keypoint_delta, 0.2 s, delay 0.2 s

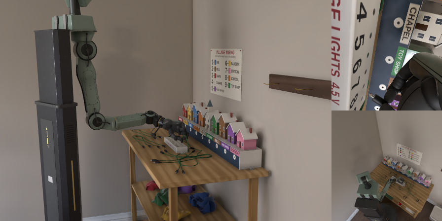R 97 535 2123, 40 42 -81, 90 -4 42, 0, tips 24 42 128, 25 65 131, 8 54 75, -13 52 67. Base. Camera 613, 0 17 99, 100 2 0

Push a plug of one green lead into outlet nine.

R502514493502484494502485495t501507497i501492495m500500500r500500500 B500500500
